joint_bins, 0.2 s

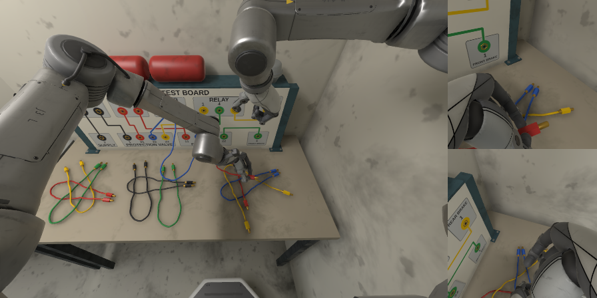R joints 102 50 -77 110 -95 99 3, 555 -81 403, 44 36 -82, 1 -92 -40, 36, tips 13 14 126, 16 86 127, 7 47 80, -11 44 71. L joints 96 30 -116 95 -114 9 -80, 506 -104 139, -41 -48 -77, -89 40 23, 0, tips 18 -40 123, 19 -62 124, 7 -49 68, -11 -47 60. Torso joints 824. Base. Head -1 47. Camera 137 -2 702, 68 -1 -74, -1 -100 0

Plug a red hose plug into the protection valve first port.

128 128 128 128 128 128 128 89 128 128 128 128 128 128 128 128 128 128 128 128 129 139 134 135 135 143 144 0 128 128 128 128 128 128 128 128 128 128 128 128 128 128 128 128 128 128
